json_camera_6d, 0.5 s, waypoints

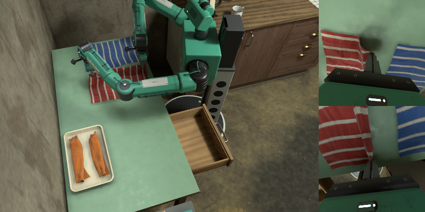R -119 -280 1779, -3 58 82, -27 -79 55, 3. L -436 -214 1721, -2 58 82, -28 -79 55, 2. Base. Camera 2139, 2 -60 -80
{"right": {"position": [-0.119, -0.280, 1.779], "rotation": [-0.961, 0.204, -0.185, -0.274, -0.791, 0.548], "gripper": 0.003}, "left": {"position": [-0.436, -0.214, 1.721], "rotation": [-0.961, 0.215, -0.175, -0.276, -0.789, 0.549], "gripper": 0.002}, "base": [0.000, 0.000, 0.000]}

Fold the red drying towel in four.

{"right": {"position": [-0.110, -0.266, 1.727], "rotation": [-0.961, 0.206, -0.182, -0.268, -0.852, 0.451], "gripper": 0.006}, "left": {"position": [-0.427, -0.199, 1.669], "rotation": [-0.961, 0.214, -0.175, -0.272, -0.853, 0.446], "gripper": 0.000}, "base": [0.000, 0.000, 0.000]}
